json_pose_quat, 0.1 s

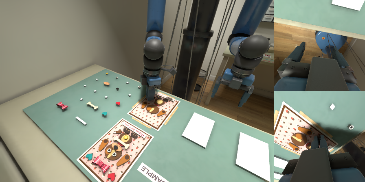R 398 -92 28, 0 0 -100, -75 -66 0, 10. L 283 217 54, 0 0 -100, -15 -99 0, 94. Base. Camera 866 81 423, -72 -37 -59, -47 89 1
{"right": {"position": [0.398, -0.092, 0.028], "rotation": [0.001, 0.911, -0.412, 0.000], "gripper": 0.010}, "left": {"position": [0.283, 0.217, 0.054], "rotation": [0.000, -0.997, 0.076, -0.001], "gripper": 0.094}, "base": [0.000, 0.000, 0.000]}

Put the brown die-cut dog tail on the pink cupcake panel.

{"right": {"position": [0.399, -0.092, 0.026], "gripper": 0.025}}
